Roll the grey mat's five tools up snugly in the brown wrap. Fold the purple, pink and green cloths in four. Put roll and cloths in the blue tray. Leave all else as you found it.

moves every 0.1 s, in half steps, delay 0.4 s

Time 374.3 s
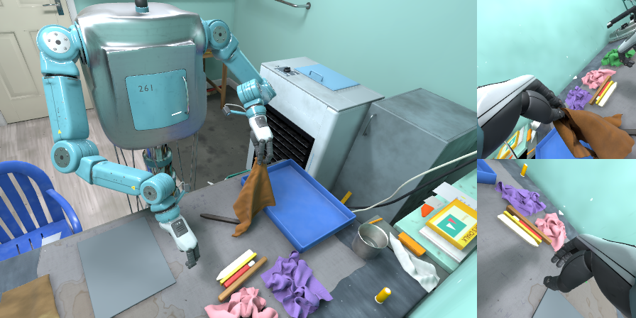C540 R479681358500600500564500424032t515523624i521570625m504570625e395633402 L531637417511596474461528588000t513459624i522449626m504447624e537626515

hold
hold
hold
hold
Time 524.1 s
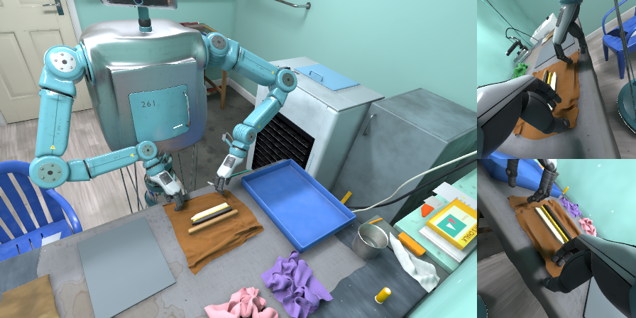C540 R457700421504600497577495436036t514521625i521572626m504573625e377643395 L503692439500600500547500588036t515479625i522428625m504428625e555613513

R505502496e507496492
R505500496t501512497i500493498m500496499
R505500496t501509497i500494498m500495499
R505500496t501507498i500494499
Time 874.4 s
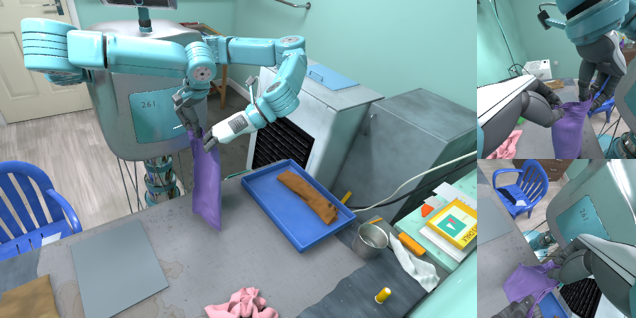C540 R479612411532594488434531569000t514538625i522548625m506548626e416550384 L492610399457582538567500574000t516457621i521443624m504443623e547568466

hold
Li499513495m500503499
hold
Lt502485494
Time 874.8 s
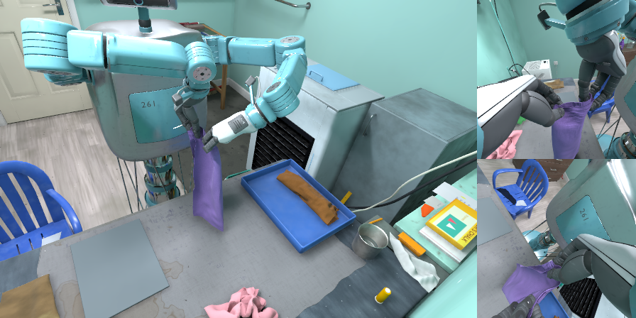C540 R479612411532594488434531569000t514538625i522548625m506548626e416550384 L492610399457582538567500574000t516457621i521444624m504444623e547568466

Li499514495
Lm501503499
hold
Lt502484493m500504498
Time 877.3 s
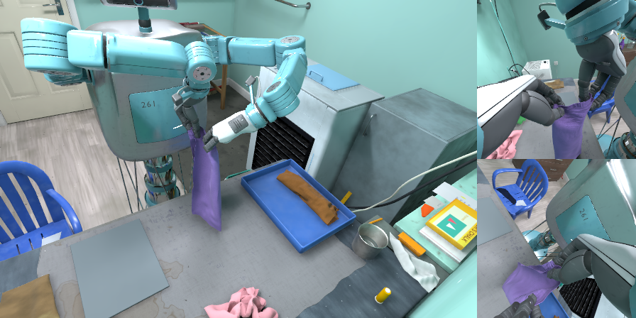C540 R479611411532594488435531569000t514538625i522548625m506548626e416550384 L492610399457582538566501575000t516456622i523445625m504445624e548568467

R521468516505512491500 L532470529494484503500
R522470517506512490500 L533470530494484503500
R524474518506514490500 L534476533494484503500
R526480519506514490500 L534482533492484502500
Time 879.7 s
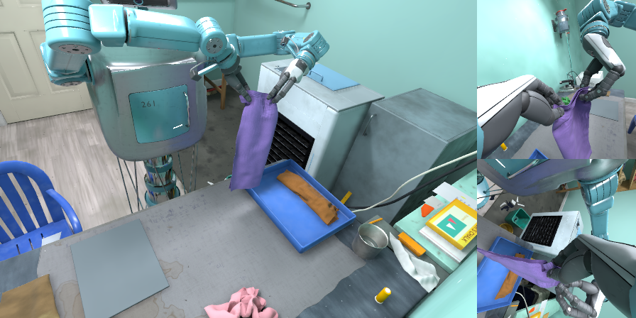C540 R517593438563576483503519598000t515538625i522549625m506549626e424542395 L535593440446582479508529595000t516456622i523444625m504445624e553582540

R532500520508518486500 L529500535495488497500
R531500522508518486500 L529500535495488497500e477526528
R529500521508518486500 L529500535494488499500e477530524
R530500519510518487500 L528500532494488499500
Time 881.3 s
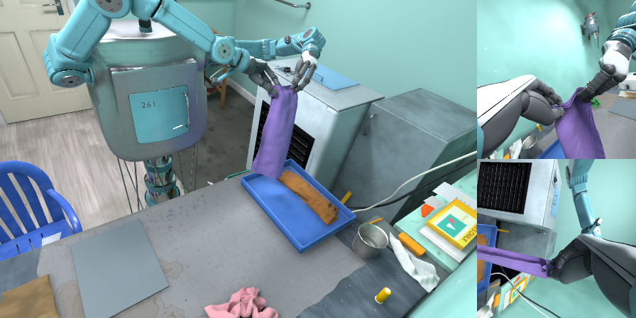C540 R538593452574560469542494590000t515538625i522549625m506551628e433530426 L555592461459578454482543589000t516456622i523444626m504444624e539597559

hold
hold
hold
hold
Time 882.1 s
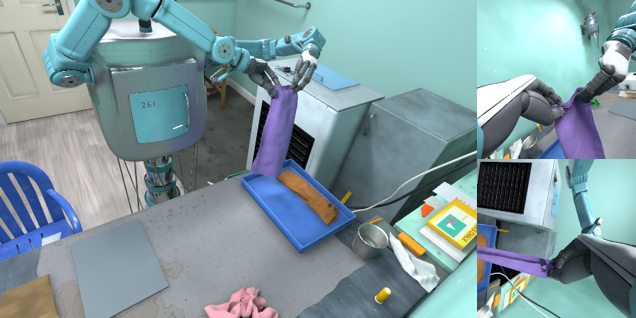C540 R538593452574560469542494590000t515538625i522549625m506551628e433530426 L555592461459578454482543589000t516456622i523444626m504444624e539597559

hold
hold
hold
hold
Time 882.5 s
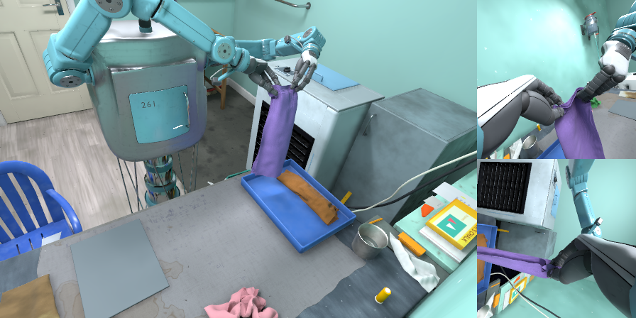C540 R538593452574560469542494590000t515538625i522549625m506551628e433530426 L555592461459578454482543589000t516456622i523444626m504444624e539597559

hold
R500510500 L499508511
R504522505e511506513 L498516520
R506528506e515512506 L498520524
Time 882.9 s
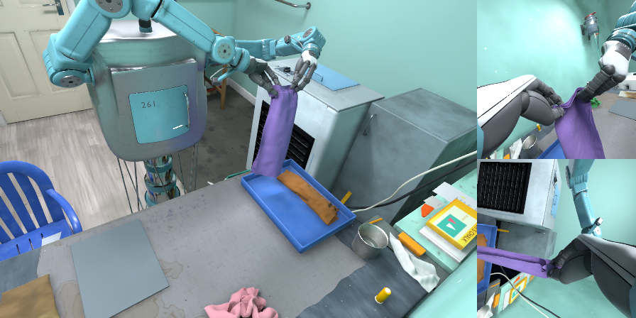C540 R538593452574560469542494590000t515538625i522549625m506551628e433530426 L555592461459578454482543589000t516456622i523444626m504444624e539597559

R505528503e515516490 L498522520e483520509
R504528500e515520481 L498524512i497516493
R501530498e515522477 L500524509
R500528496e513522477 L502526505
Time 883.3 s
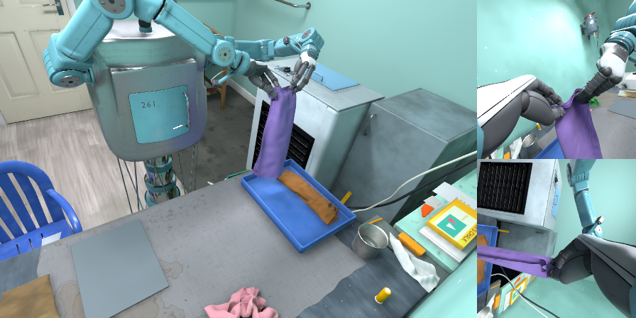C540 R539596453574560470542494590000t515538625i522549625m506551628e434531428 L554594464459578454482543589000t516456622i523444626m504444624e537598561

R500528496500502500500e511520481 L502526501
R501526494e511522481 L501526498
R502526492e511522481 L502524497
R503524490e510522483 L504526497
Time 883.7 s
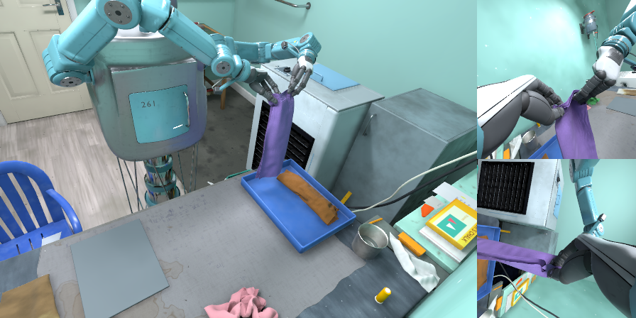C540 R539602454574560469543494590000t515538625i522549625m506552628e438535425 L554599466459578454481543589000t516455622i522443626m504444624e534601562

R503524490e510520483 L505526496
R503526490e510522483 L505526496
R503526490e510524483 L506526494
R505526487e509528480 L507526492
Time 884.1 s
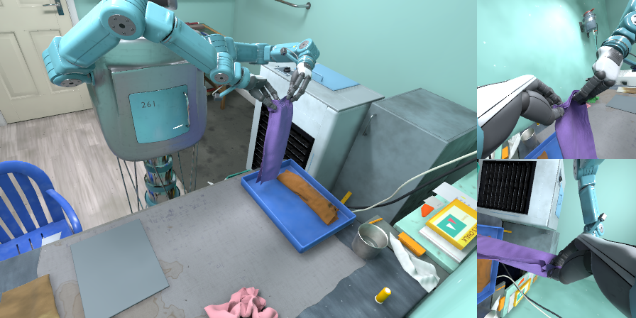C540 R540607453574560469543494590000t514538625i522549625m506552628e440539421 L554605465459578454482543589000t516455622i522443626m504444624e533603563

R506524485e508528477 L509526489
R507524483e508528477 L511524485
R508524482e507528479 L512522484
R509522480e506528481 L513522482
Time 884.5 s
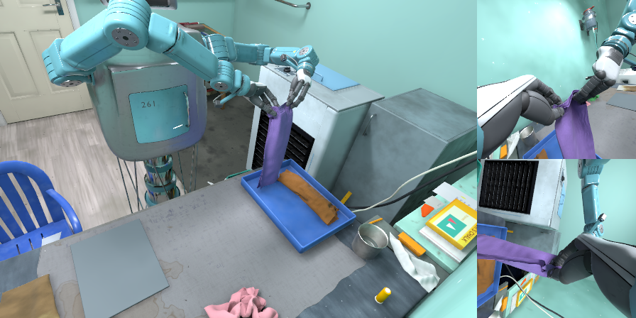C540 R541612452574560469543494590000t514538625i522549625m506552628e442544417 L555610464459578454482543589000t516455622i522443626m504444624e532603563

R510520478e505526482 L514520480
R511518476e505526482 L514518478
R513518477e504528481 L514516478
R513516477e503526483 L514516478e519482487
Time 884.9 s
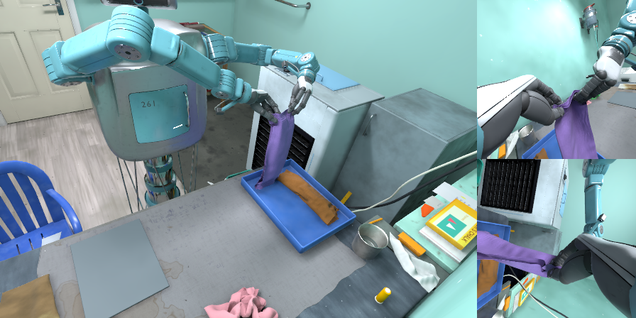C540 R542617450574560469543494590000t514538625i522549625m506552628e444550413 L557615461459578454482543589000t516455622i522443626m504444624e534603562

R510514478e502522485 L514514480e519474487
R506508485e500512491 L510508487
Re500506496
hold
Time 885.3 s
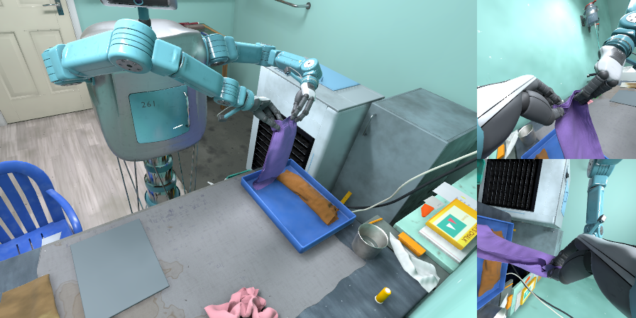C540 R545622446574560469543494590000t514538625i522549625m506552628e445555410 L560619457458578454482542589000t516455622i522443626m504444624e538601559

hold
hold
hold
R500490496 L501490498
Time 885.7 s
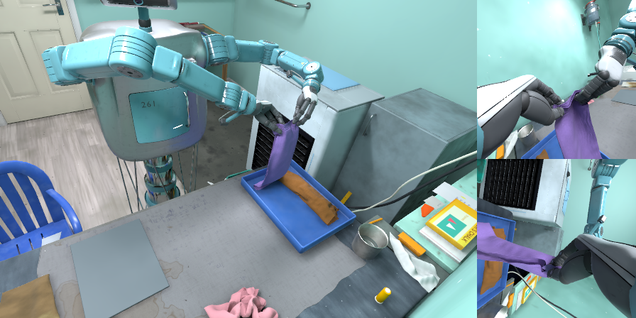C540 R546623444574560469543494590000t514538625i522549625m506552628e446558408 L561620454459578454482542589000t516455622i522443626m504444624e540598557

R500480496 L502478497
R500476496e492486498 L503474495
R501478494e494488499 L503474495
R502478492e494488499 L506474494
R503478490e494488499 L508474491
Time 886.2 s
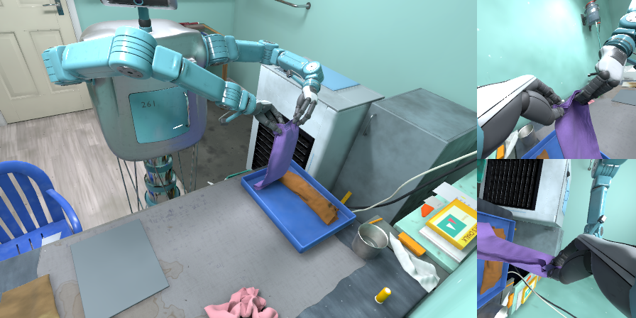C540 R546623444574560469543494590000t514538625i522549625m506552628e446558408 L561620454459578454482543589000t516455622i522443626m504444624e540598557

R505484487e497494498 L508480486
R510488483e497500496 L511486481
R512494479e500506496 L514494478
R513500477e501510494 L515498477
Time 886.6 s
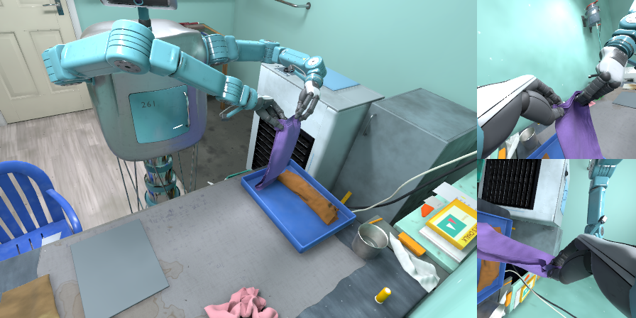C540 R546618443574560469543494590000t514538625i522549625m506552628e444555409 L562614453459578454482543589000t516455622i522443626m504444624e542597556

R513504477e502514492 L515502477
R511506476e502514492 L514506478
R511508476e501512494 L514508478
R513508477e503514495 L514510478
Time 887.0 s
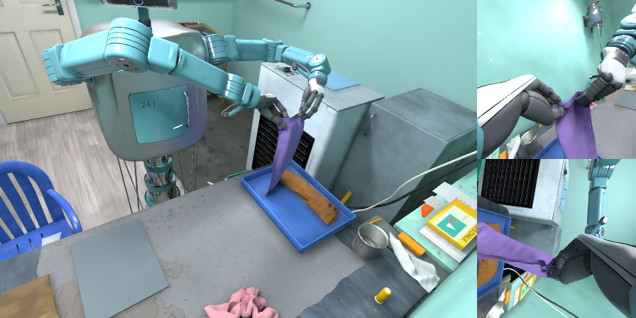C540 R548615440574560469543494590000t514538625i522549625m506551627e444555408 L564612450459579454482542589000t516455622i522443626m504444624e545594553

R512510479e505516496 L514510478
R511512481e505516498 L514512480
R505508487e502510497 L508508486
Re501504498
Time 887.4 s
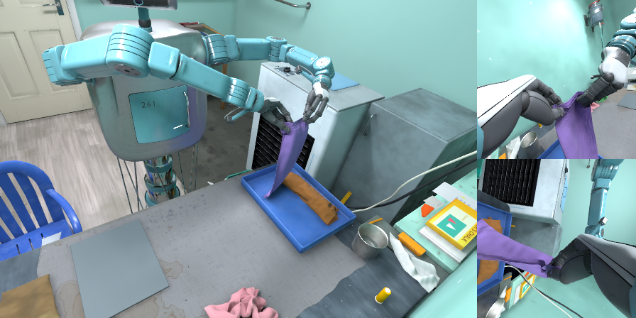C540 R551616436574560469543494590000t514538625i522549625m506551627e445557407 L567613445458578454482542589000t516455622i522443626m504444624e548591549

hold
hold
hold
hold
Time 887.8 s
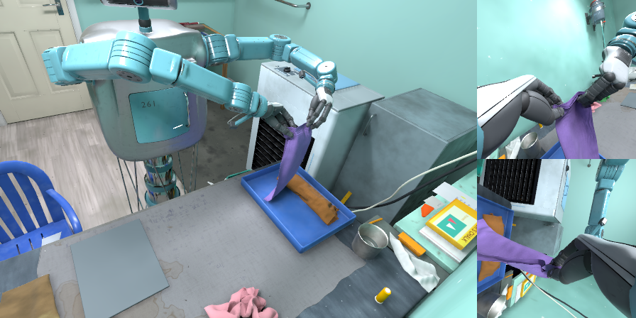C540 R553619432574560469543494590000t514538625i522549625m506551627e446560407 L570615441458578454482542589000t516455622i522444626m504444624e550588546

hold
hold
hold
R496490503 L497488505
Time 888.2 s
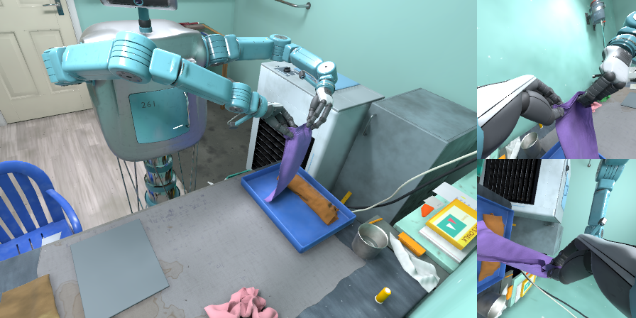C540 R553618432574560469543494590000t514538625i522549625m506551627e446560407 L570615441459579454482542589000t516455622i522443626m504444624e550589546

R493478508 L491476511
R491472511 L488472516
R490474513 L490472517
R489476515 L488474516
R489478515 L487476518
R488478516 L486478522
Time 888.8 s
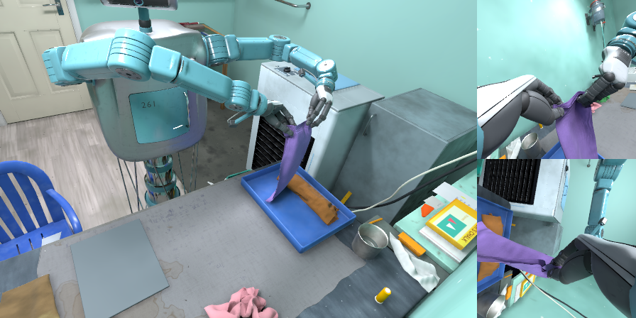C540 R553616433574560469543494590000t514538625i522549625m506551627e445558407 L569613442459578454482542589000t516455622i522444626m504444624e550589547

R486482520 L486480524
R486488522 L484488525
R484494521 L484492525
R483496522 L483494527
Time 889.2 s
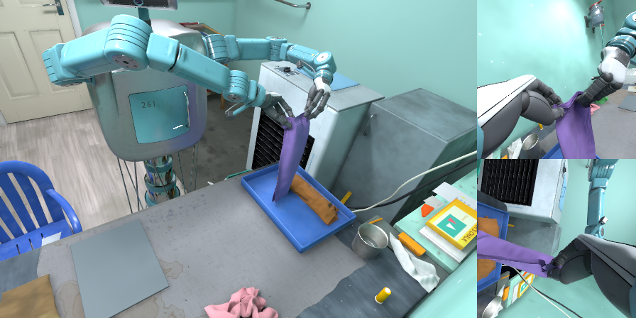C540 R551612436574560469543494590000t514538625i522549625m506551627e444553410 L567608446459579454482542589000t516455622i522443626m504444624e547591550

R483498522 L484496528500502500500
R483500522 L483498530500504500500
R483500522 L482498529500506500500
R485498523e496490507 L482500529500506500500
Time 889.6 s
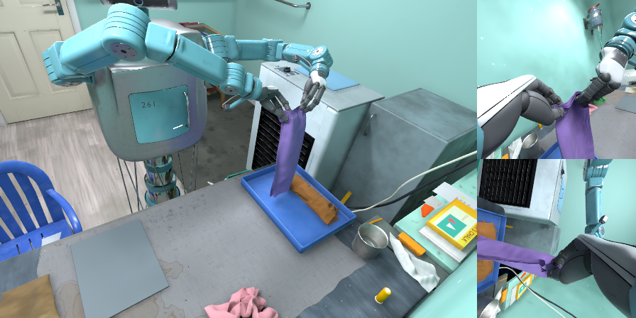C540 R548609441574560469543494590000t514538625i522549625m506551627e442548412 L563605451459579454482543589000t516455622i522443626m504444624e544594554

R485498523e496492503 L484500528500506500500
R483500522e498494503 L484498528
R484500521e498494503 L485498526497504501500
R485502519e498496503 L486502524497506501500
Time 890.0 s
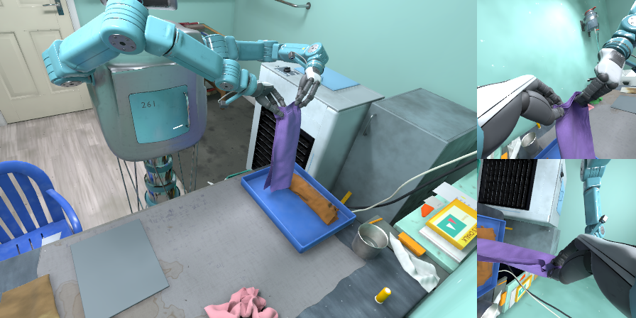C540 R545608445574560469543494590000t514538625i522549625m506551627e441545414 L560604456458578454483543589000t516455622i522443626m504444624e540597558

R487502518e498496503 L487502523
R486504520e499498502 L487502523500506500500
R485504519 L487502523500506500500
R485506519e501502498 L487504523498506499500
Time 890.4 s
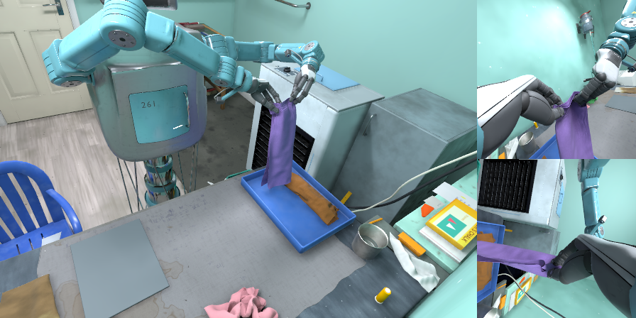C540 R541608451574560469543494590000t514538625i522549625m506552627e441544415 L556604463457578455486544589000t516455622i522443626m504444624e536600561

R487506515e502504497 L488506521
R492504509e501502498 L493504512500504500500
R496502503 L497500505
hold
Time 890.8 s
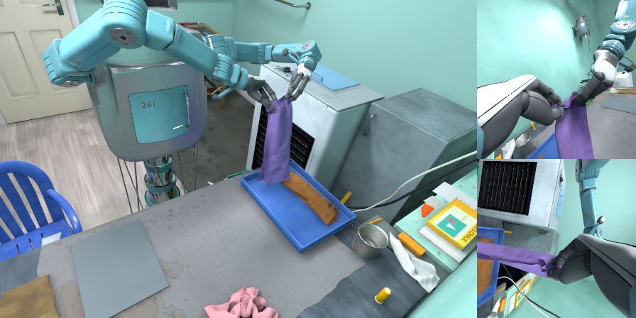C540 R538609456574560469543494590000t514538625i522549625m506552627e441543416 L553605467455578456489545589000t516455622i522443626m504444624e533602563

hold
hold
hold
hold
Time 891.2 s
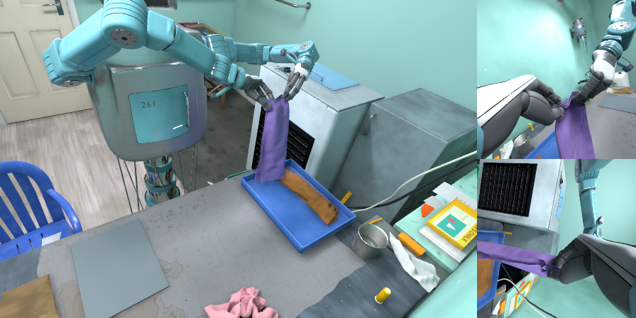C540 R537609459574560469543494590000t514538625i522549625m506552628e441543416 L551606470455578456491545589000t516455622i522443626m504444624e531603564

hold
hold
hold
hold
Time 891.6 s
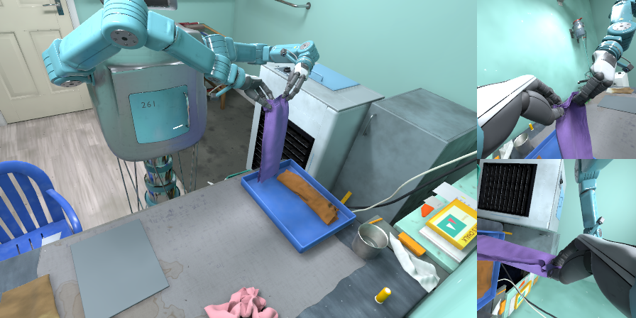C540 R537609459574560469543494590000t514538625i522549625m506552628e441543416 L551606470455578456491545589000t516455622i522443626m504444624e531603564

hold
hold
hold
hold
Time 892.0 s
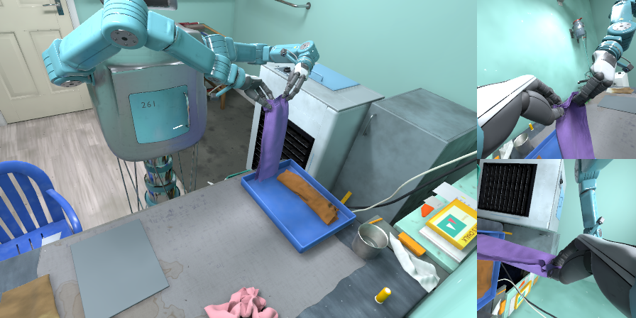C540 R537609459574560469543494590000t514538625i522549625m506552628e441543416 L551606470455578456491545589000t516455622i522443626m504444624e531603564

hold
hold
hold
hold
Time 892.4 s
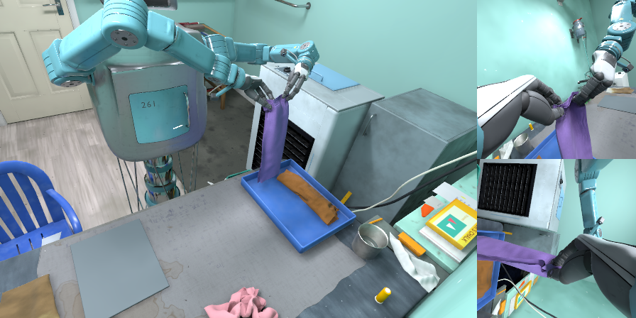C540 R537609459574560469543494590000t514538625i522549625m506552628e441543416 L551606470455578456491545589000t516455622i522443626m504444624e531603564

hold
hold
hold
hold
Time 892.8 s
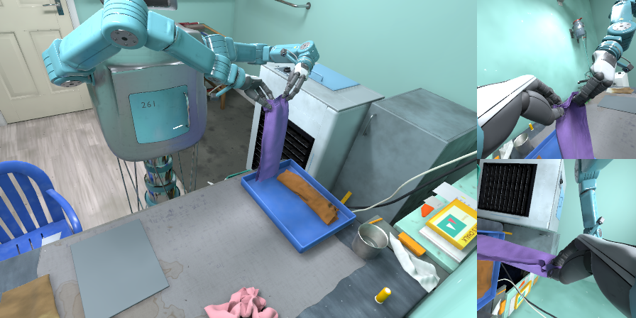C540 R537609459574560469543494590000t514538625i522549625m506552628e441543416 L551606470455578456491545589000t516455622i522443626m504444624e531603564

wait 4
R500500496 L501500498
R500504488 L503504490
R500508484e500514479 L504508481502498501500
R500510479e500518475 L505510475
R500510479e501518478 L505510475502498501500
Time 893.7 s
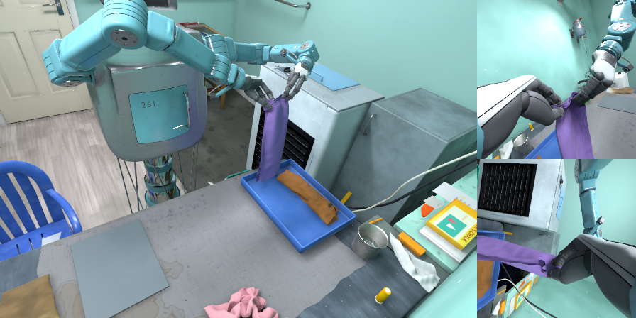C540 R537609459574560469543494590000t514538625i522549625m506552628e441543416 L551606470455578456491545589000t516455622i522443626m504444624e531603564

R504510481e502518480 L507508476502498501500
R505512482e502520480 L508510477503496499500
R509512480e504522481 L513510477503494499500
R509512480e503520483 L514510476502494501500
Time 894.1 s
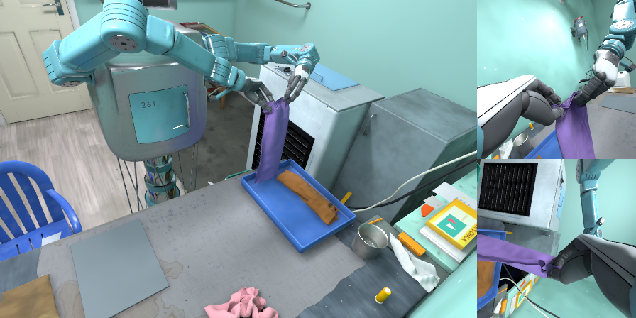C540 R537611456574560469543494590000t514538625i522549625m506551627e441545413 L552607467455578456490544589000t516455622i522443626m504444624e533602563

R511510481e505520487 L514510476500494500500
R511512481e503520486 L514512478501494498500
R512512479e503522486 L514512478503494499500
R512512479e503522486 L515512477502494501500
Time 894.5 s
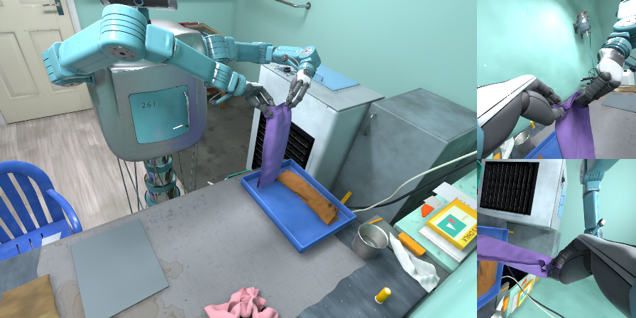C540 R538613453574560469543494590000t514538625i522549625m506551627e441549409 L554609462456578456487543589000t516455622i522443626m504444624e535600562

R512512479e502522485 L515512474
R512514479e504522489 L516514475
R513516477e503526486 L516516475
R515516477e503528486 L516516475
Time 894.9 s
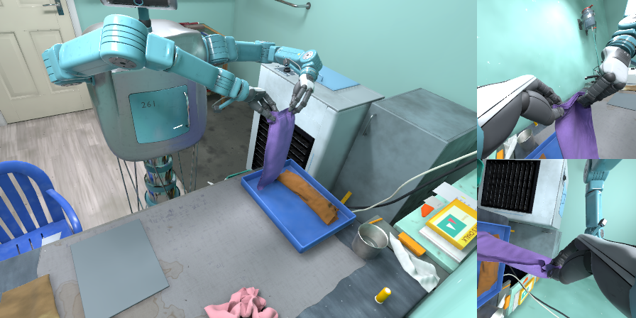C540 R540615449574560469543494590000t514538625i522549625m506551627e442553407 L557612457458579455483542589000t516455622i522444626m504444624e538599560

R514518478e502530485 L516516475
R513518477e506530490 L516518475
R514518476e503528490 L517518473e519478479
R514518476e503528490 L516518475e519476479
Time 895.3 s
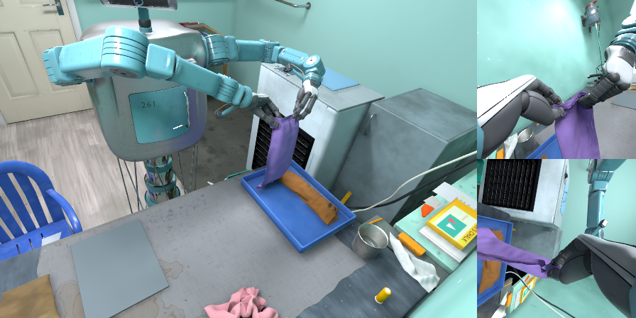C540 R543618445574560469543494590000t514538625i522549625m506551627e443558404 L560614453458579455482542589000t516455622i522444626m504445624e542596556

R515518477e502526492 L516520475
R515520477e504528493 L516520475
R515522477e506528494 L517520473
R515522474499502497500e504532493 L517522473e512492484
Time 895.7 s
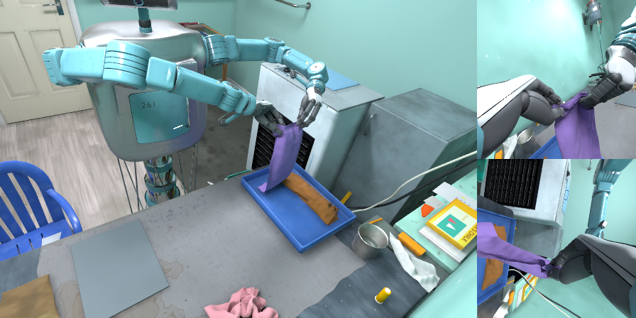C540 R546622439573560469543494590000t514538625i522549625m506551627e443564401 L563618446458579454482542589000t516455622i522444626m504445624e546593551

R515524474e502536492 L517524473e518482469
R517522473498502495500e502540492 L518522471e520476465
R516522475498502495500e499544493 L517522473e516480463
R515526474498502495500e499552490 L517528473e513492464
